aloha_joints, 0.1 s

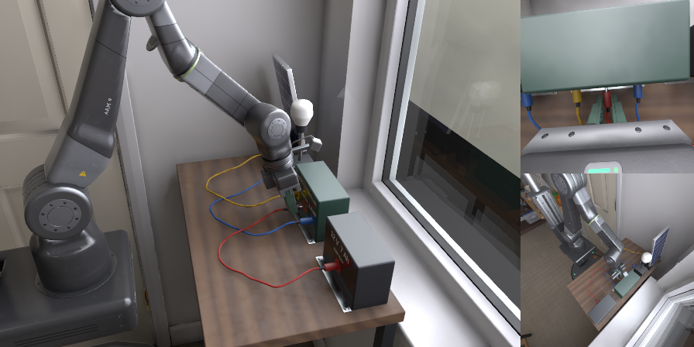R joints -10 35 100 -6 31 18, 551 4 852, 25 -1 -97, -6 -100 0, 13. Torso joints 391. Camera 233 -812 1464, 24 82 -51, 96 -29 -1
[-0.166, 0.607, 1.746, -0.106, 0.543, 0.311, 0.12, 0.391]

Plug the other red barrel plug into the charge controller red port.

[-0.162, 0.620, 1.720, -0.102, 0.554, 0.304, 0.00, 0.391]
